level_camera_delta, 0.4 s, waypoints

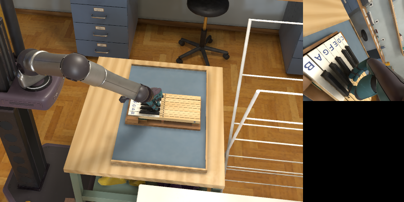R 50 1374 1299, 40 92 -2, 7 -1 100, 12, tips 15 34 124, 23 61 125, 6 61 125, -10 43 56, -22 42 51. Base. Camera 1456, 1 72 70, 100 -2 0

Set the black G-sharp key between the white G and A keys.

R500477501500500500503t500498500m500501500r500498506l500499504
